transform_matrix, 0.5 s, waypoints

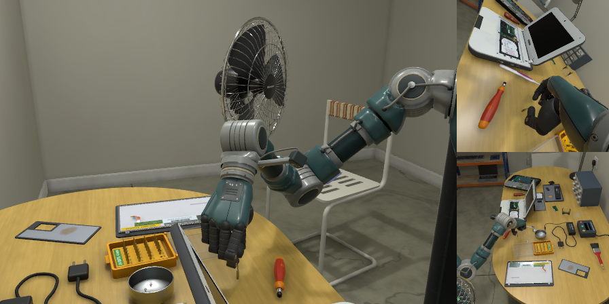R 567 -375 35, 9 1 -100, 97 23 9, 6, tips 18 31 106, 18 62 107, 6 43 74, -10 40 66, -22 39 59. Camera 1108 -102 413, -85 -45 -29, -47 88 0
matrix: -0.228 0.969 0.093 0.567 0.974 0.228 0.013 -0.375 -0.009 0.094 -0.996 0.035; gripper: 0.006; thumb: 0.018 0.031 0.106; index: 0.018 0.062 0.107; middle: 0.006 0.043 0.074; ring: -0.010 0.040 0.066; little: -0.022 0.039 0.059

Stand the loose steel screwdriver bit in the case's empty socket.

matrix: -0.229 0.969 0.093 0.562 0.974 0.228 0.013 -0.377 -0.008 0.094 -0.996 0.021; gripper: 0.002; thumb: 0.018 0.034 0.106; index: 0.018 0.060 0.107; middle: 0.006 0.043 0.073; ring: -0.010 0.040 0.065; little: -0.021 0.039 0.059
